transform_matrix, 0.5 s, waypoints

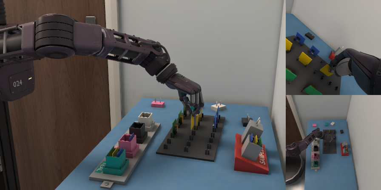R 654 17 85, 14 -1 -99, 99 -3 14, 0, tips 13 36 104, 20 45 105, 6 45 104, -8 33 54, -18 33 49. Base. Camera 772 -839 400, -28 91 -29, 96 29 -2
matrix: 0.032 0.989 0.144 0.654 1.000 -0.031 -0.005 0.017 -0.001 0.144 -0.990 0.085; gripper: 0.000; thumb: 0.013 0.036 0.104; index: 0.020 0.045 0.105; middle: 0.006 0.045 0.104; ring: -0.008 0.033 0.054; little: -0.018 0.033 0.049
base: 0.000 0.000 0.000

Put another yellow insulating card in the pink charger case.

matrix: 0.014 0.985 0.171 0.585 1.000 -0.014 -0.003 -0.053 -0.001 0.171 -0.985 0.128; thumb: 0.020 0.074 0.076; index: 0.015 0.023 0.092; middle: 0.004 0.025 0.091; ring: -0.008 0.033 0.050; little: -0.017 0.033 0.045
